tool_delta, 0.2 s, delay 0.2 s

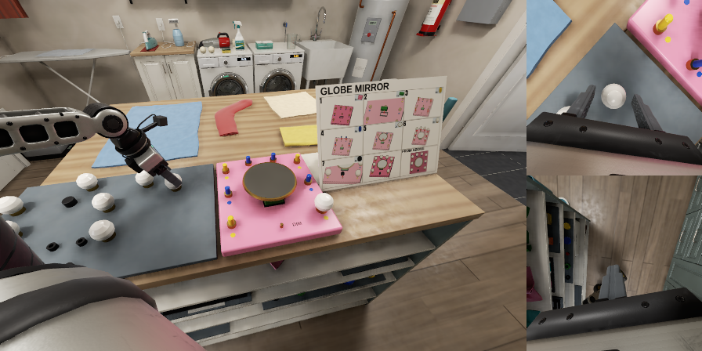R 462 338 -67, 15 98 10, 53 0 -85, 0. L -265 387 416, 26 94 23, 67 0 -74, 65. Base. Head 28 43. Camera 1350, 0 68 73, 100 0 0

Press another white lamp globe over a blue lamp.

L492501520 B500500500
